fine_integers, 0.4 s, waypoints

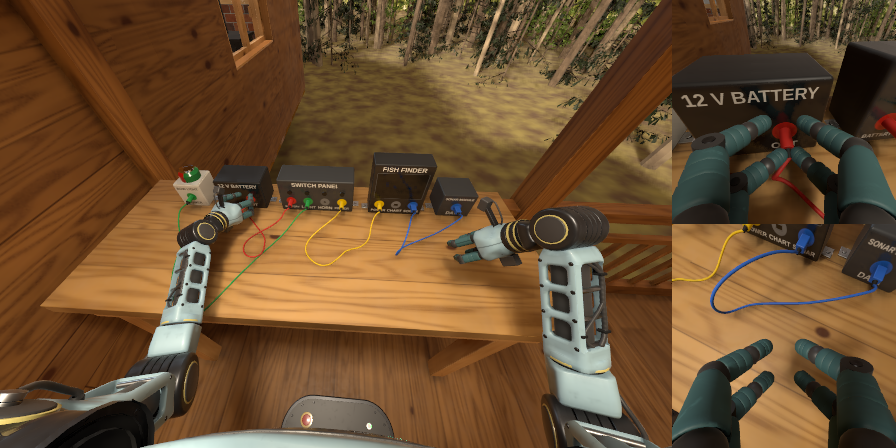R 481 -278 114, 44 24 -86, 47 -88 0, 20, tips 19 -18 131, 19 18 131, -19 18 131, -19 -18 131. L 659 351 64, 94 -10 -32, -11 -99 -1, 23, tips 19 20 131, 19 -20 131, -19 -3 129, -19 14 132. Base. Camera 130 6 566, 67 5 -74, 8 -100 0
48111,-27819,11440,-28299,-7082,-7617,2038,1857,-1827,13149,1857,1831,13110,-1857,1827,13122,-1857,-1822,13092,65866,35122,6425,25019,-1434,18003,2339,1857,1976,13119,1857,-1984,13056,-1857,-343,12877,-1857,1427,13182,0,0,0

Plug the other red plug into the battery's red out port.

48115,-27831,11438,-28286,-7072,-7612,2047,1857,-1824,13152,1857,1849,13104,-1857,1893,13101,-1857,-1839,13108,65498,34900,6341,24962,-1443,18096,2343,1857,1917,13116,1857,-1922,13039,-1857,1017,12143,-1857,-52,12695,16,-2,-3
